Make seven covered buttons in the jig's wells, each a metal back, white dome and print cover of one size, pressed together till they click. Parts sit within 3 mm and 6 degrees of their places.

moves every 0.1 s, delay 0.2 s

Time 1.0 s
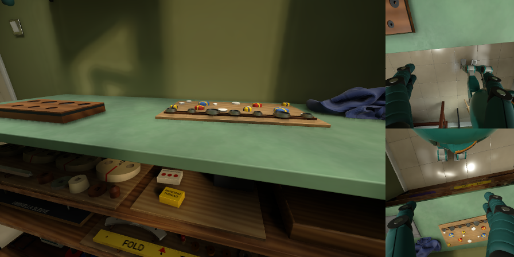C520 R527454271500600500407500538126t500425646i512574647m488574647e596414250 L440470318501600500592499461126t500575645i512426647m488426647e379443287 E523520

hold
R500497500e500505508 L500497500
R499489499e498509518 L500489499e500490499
R499480499501500500500e495507521 L500480499501500499500e500483498
R500475499e493502518 L500475499e500477497
R500476499e493497513 L500475499e501473496
R501481500e494496510 L501481500e501472495
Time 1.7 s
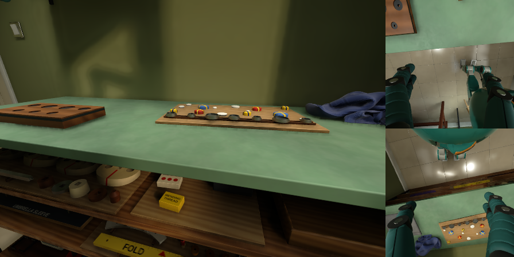C520 R524446273500600501407500537126t500425646i512574647m488574647e592417260 L437463320502600501592499462126t500575645i512426647m488426647e376436287 E523520

R501490502499500500500e496499508 L501490502499500501500e499474494
R501499503e498505507 L501499502e500485497
R501502502499500500500e498506505 L500503501499501500500
hold
R499498499
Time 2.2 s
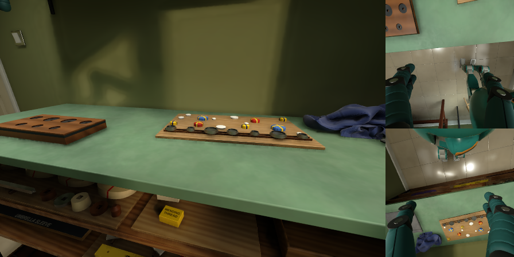C520 R526454272500600499407500538126t500425646i512574647m488574647e592430262 L439471319501600499592499461126t500575645i512426647m488426647e378439284 E523520

hold
B500500501
B502501507
R500500500 B505502517
L500500501 B508503527
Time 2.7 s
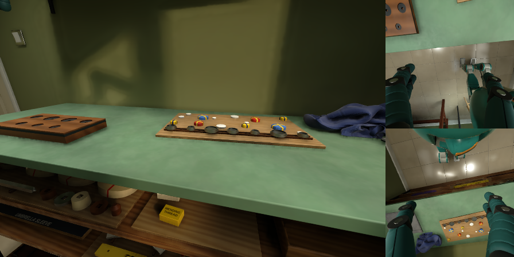C520 R525453272500600500407500537126t500425646i512574647m488574647e591429263 L438470319501600500592499461126t500575645i512426647m488426647e377439284 E523520

B510504536
B513506545
B515507553
B517508560
B519509566
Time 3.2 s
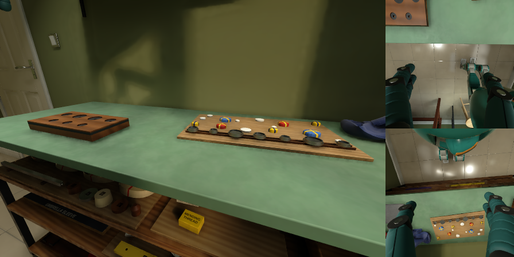C520 R526456278500600500406500534126t500425646i512574647m488574647e592432271 L437472322501600500594499465126t500575645i512426647m488426647e377441285 E523520

B520509572
B521510576
B522510579
B523511580
B523511580
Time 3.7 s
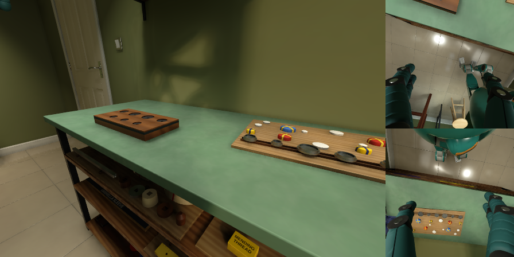C520 R520455277500600499405500531126t500425646i512574647m488574647e586431271 L431471318501600500594499467126t500575645i512426647m488426647e371440280 E523520

B522511579
B521510577
B520510575
B519509570
B518508564
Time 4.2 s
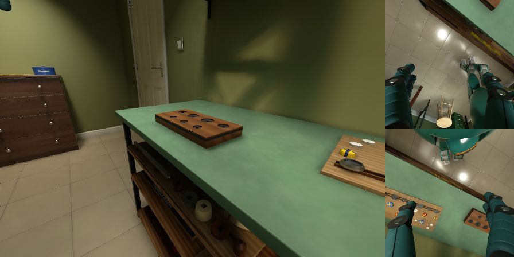C520 R522455273500600499405500532126t500425646i512574647m488574647e589431268 L433472316501600500594499466126t500575645i512426647m488426647e374441278 E523520

B517507557
B514506550
B512505542
B509504533
B507503523
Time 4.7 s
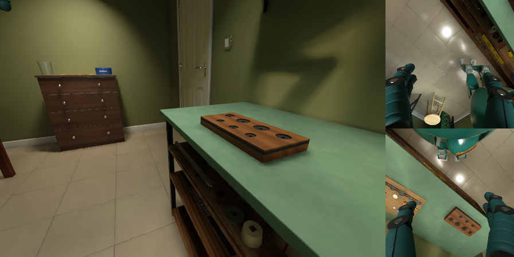C520 R524455271500600499406500535126t500425646i512574647m488574647e590430263 L436471316501600500593499463126t500575645i512426647m488426647e375440280 E523520

B504502513
hold
hold
hold
hold
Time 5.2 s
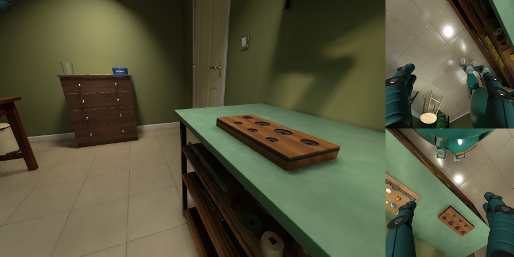C519 R525455274500600499408500539126t500425646i512574647m488574647e591431264 L439472322501600500592499460126t500575645i512426647m488426647e377441289 E523520

hold
hold
E488500
E463501
E430502
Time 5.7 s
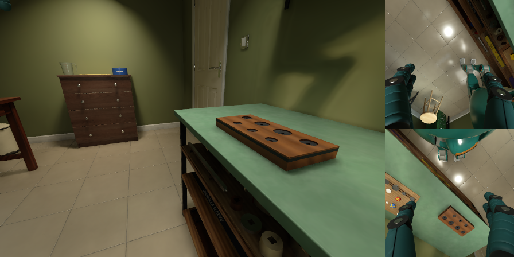C519 R525455274500600499408500538126t500425646i512574647m488574647e591431264 L439472322501600500592499460126t500575645i512426647m488426647e377441289 E522520

E398502
E373503
E359503
E358503
E370503
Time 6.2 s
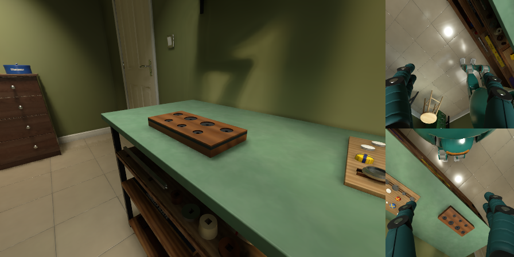C520 R509456277500600500400500499126t500425646i512574647m488574647e574431293 L411472287501600500600499499126t500575645i512426647m488426647e367441232 E492520

E394502
E428502
hold
hold
hold
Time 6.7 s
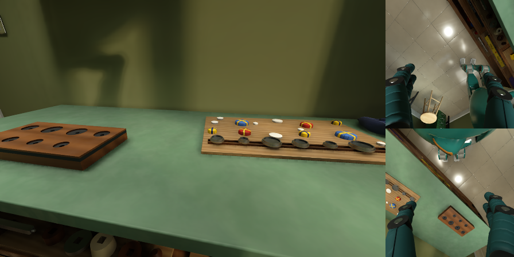C522 R477456270500600500420500439126t500425646i512574647m488574647e519432322 L392472220501600501581499559126t500575645i512426647m488426647e390441149 E461521

hold
hold
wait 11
R502500506t500508500i500492500m500492500 L500500496
R504500513t500507502i500498501m500498501e515497506 L500500491499500501500
R506500523500501500500t500513504i500490503m500490503e528492509 L500500484499499501500
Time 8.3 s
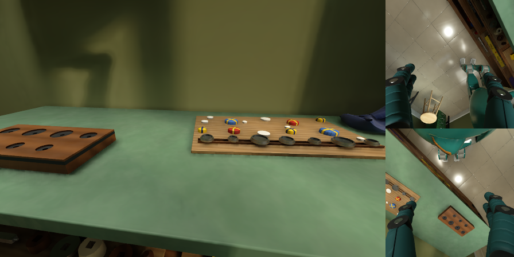C521 R473455273500600500424500435126t500427646i512572647m488572647e512430326 L391471216501600501577499564126t500575645i512426647m488426647e394440145 E460521

R509501531500503500500t500502499i500497499m500497499e538491511 L500500478500498500500
R514502541500505501500i500498499m500498499e550491512 L499500470500494500500
R518503549501507500500i500501498m500501498e556492510 L498500466500491500500
R521505552501509500500t500501499i500498499m500498499e558493505 L499499468500492500500e513510475
R522507551500511500500t500507502i500494501m500494501e555496502 L499500473499495500500e516501477
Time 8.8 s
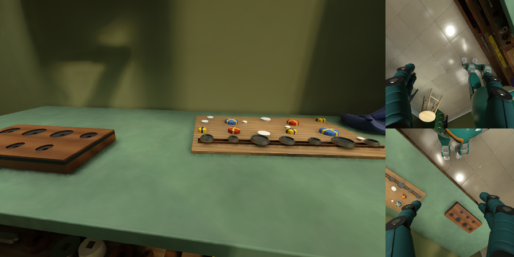C521 R479456291500600500420500440116t500433646i512566647m488566647e535426332 L391471202500600501572500570126t500575645i512426647m488426647e397447135 E460521

R525508550500511500500t500521503i500483503m500483503e549504502 L500500481e512498484
R527509549500512500500t500504501i500498501m500498501e543511503 L500499489e508499490
R529512548501513500500t500510501i500492501m500492501e540515502 L499500495
R530513546501513500500t500489498i500508498m500508498e538514499
R533515543501514500500t500491498i500506498m500506498 L500500500
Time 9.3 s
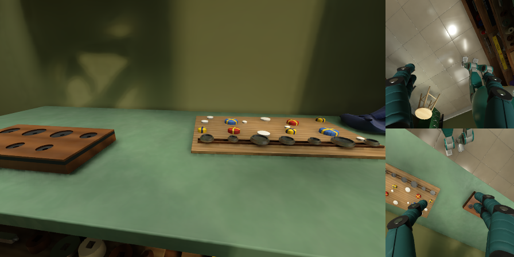C521 R493460319500600500409500459095t500445648i512557649m488557649e561429333 L390471193500600500568500573126t500575645i512426647m488426647e402447128 E460521

R535516541500515500500
R536517540500514500500
R537519538501514499500t500499499
R539521535501514499500
R540521533500514500500
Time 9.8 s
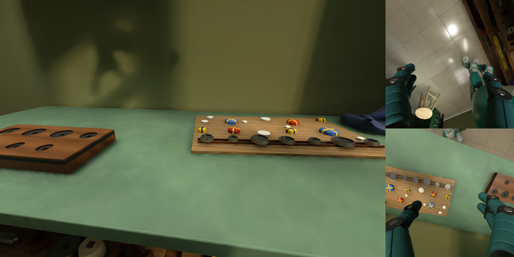C521 R511469341500600500401500485109t500436646i512563647m488563647e581437330 L390471193500600500568500573126t500575645i512426647m488426647e402447128 E460521

R541522531500514500500
R542524530501514500500
R543525527501513499500
R544525525500513499500
R544526523500512500500
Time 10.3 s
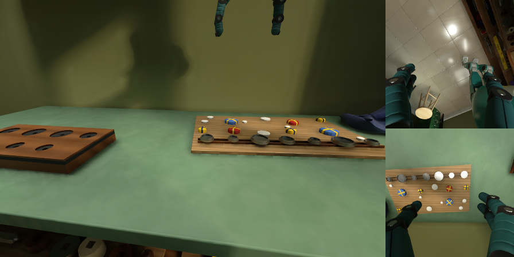C521 R534482358500600500401500510109t500436645i512563647m488563647e597441321 L390471193500600500568500573126t500575645i512426647m488426647e402447128 E460521

R544526521501511500500
R545526519501510500500
R544526517501508500500
R538523514500506500500
R531519511500504500500
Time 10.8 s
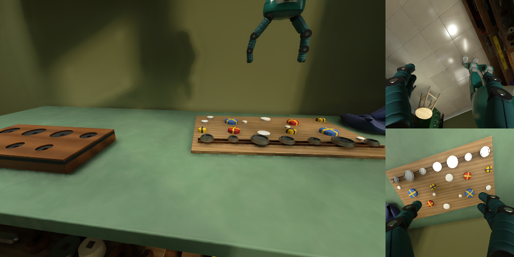C521 R558496369500600500405500530109t500436645i512563647m488563647e606441312 L390471193500600500568500573126t500575645i512426647m488426647e402447128 E460521

R522514507e505503495
R514509504501501499500
R506504502
hold
R500500500
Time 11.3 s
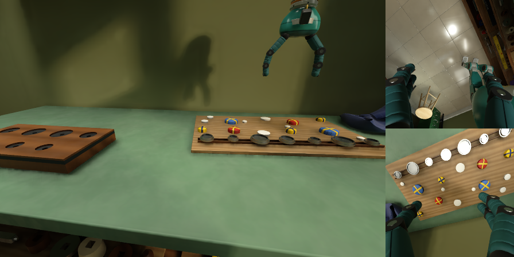C521 R568503373500600500406500534109t500436645i512563647m488563647e609442309 L390471193500600500568500573126t500575645i512426647m488426647e402447128 E460521

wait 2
R502504498t500509500i500492500m500492500
R505510496t500513500i500489500m500489500
R511518493500504500500i500489500m500489500
R515523490500508501500t500507500i500489500m500489500
R517526488500513501500t500504500i500489497m500489497
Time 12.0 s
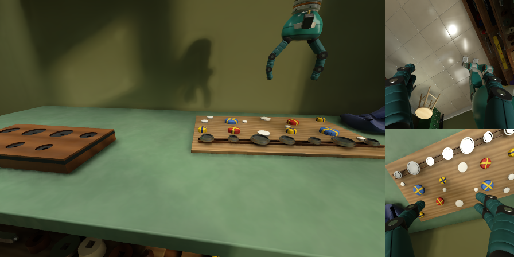C521 R571507371501600500407500536089t500447645i512553647m488553647e610442307 L390471193500600500568500573126t500575645i512426647m488426647e402447128 E460521

R517525488500516500500t500503500i500489494m500489494
R516523489500518500500t500505500i500488488m500488488
R515521489500519500500t500508496i500487486m500487486
R515519489500519500500t500509493i500489490m500489490e506500491
R515517490500518500500t500509490i500489495m500489495e506501491
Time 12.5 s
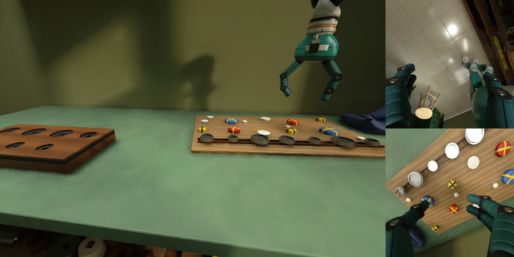C521 R580520365500600500422500562064t500454645i512535636m488535636e613440301 L390471193500600500568500573126t500575645i512426647m488426647e402447128 E460521

R515516490500518500500t500512487i500490498m500490498
R515515489500518500500t500510490i500494499m500494499
R515513489500518500500t500508494i500494500m500494500
R516513489500518500500t500505498i500497500m500497500
R517513489500519500500t500505500
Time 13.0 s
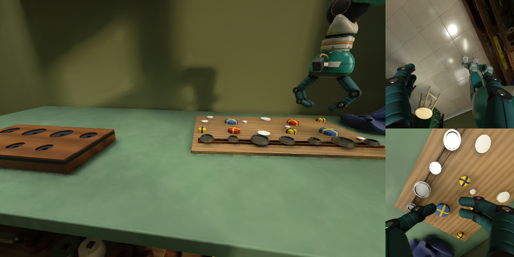C521 R588529359500600500447500585035t500470630i512522631m488522631e616440297 L390471193500600500568500573126t500575645i512426647m488426647e402447128 E460521

R518512488500519500500t500505500
R519510487500518500500t500504500
R520509486500518500500t500506498i500496498m500496498e505498487
R523507483500518500500t500501499i500499499m500499499e506498483
R525505482501518500500t500505498i500495498m500495498e506497481
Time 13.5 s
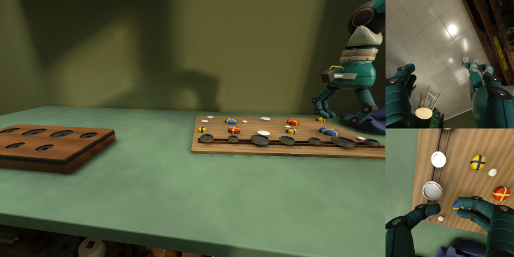C521 R598535352500600500480500598026t500477629i512520630m488520630e618438291 L390471193500600500568500573126t500575645i512426647m488426647e402447128 E460521

R527502481500515500500t500501501i500501501m500501501
R526499482500512500500i500502501
R520499486500507500500m500503501
R513499491
R506499496e499496498
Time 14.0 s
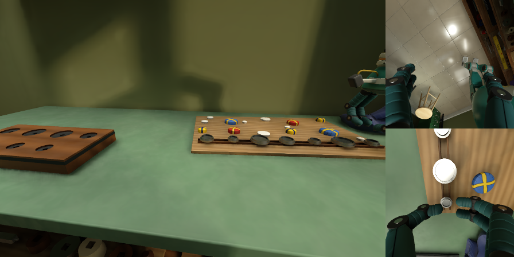C521 R611536343500600500505500600023t500479629i512519630m488519630e620436281 L390471193500600500568500573126t500575645i512426647m488426647e402447128 E460521

hold
hold
R500500500
hold
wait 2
R499507500e497497507
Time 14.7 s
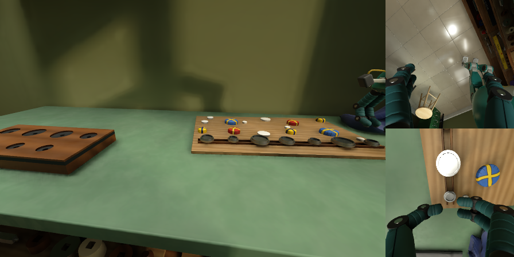C521 R613536342500600500505500600024t500479629i512520630m488520630e620435281 L390471193500600500568500573126t500575645i512426647m488426647e402447128 E460521

R499513500e494496513
R500516500e495499513
R500516500
R499512500
R499508500t500505500i500496500m500496500
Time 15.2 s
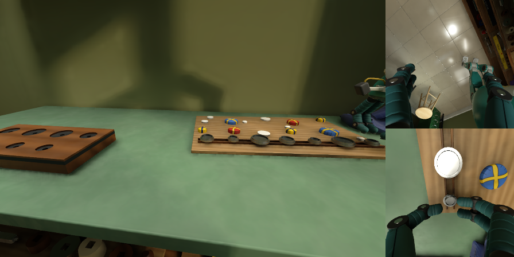C521 R613542342500600500505500600024t500479629i512520630m488520630e618434286 L390471193500600500568500573126t500575645i512426647m488426647e402447128 E460521

R500504500t500506500i500495500m500495500
R500502500
R500501500t500503500i500495500m500495500
Rt500498500i500499500m500500501
Rt500500499i500499499m500499499
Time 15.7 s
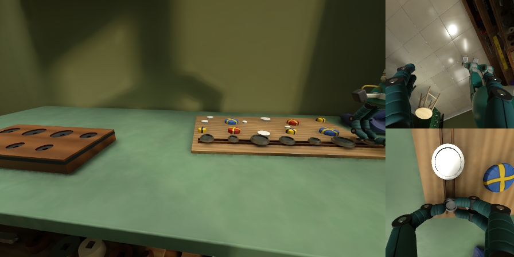C521 R612544342500600500505500600015t500484630i512516631m488516631e618435287 L390471193500600500568500573126t500575645i512426647m488426647e402447128 E460521

Rt500502498i500498498m500498498
R500500500t500505498i500495498m500495498
R500495500t500505498
R498489500
R491483501
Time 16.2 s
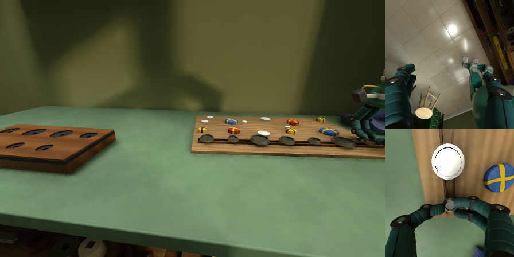C521 R612544342500600500505500600015t500484630i512515630m488515631e618435287 L390471193500600500568500573126t500575645i512426647m488426647e402447128 E460521

R481480502t500505497
R466484503i500496498
R454490504500501500500
R448495504e495501515
R447498504e495505520
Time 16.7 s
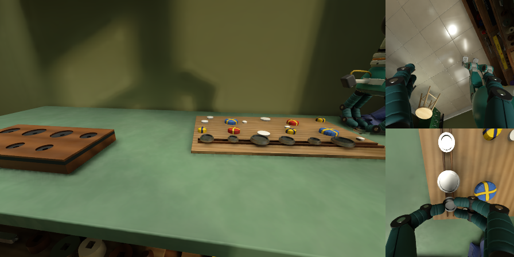C521 R598536343500600500505500600014t500483630i512515631m488515631e616431286 L390471193500600500568500573126t500575645i512426647m488426647e402447128 E460521

R446500504e493506524
R446501503500501500500e491508527
R445501502e490511528
R445500502500501501500
R446500501500501501500
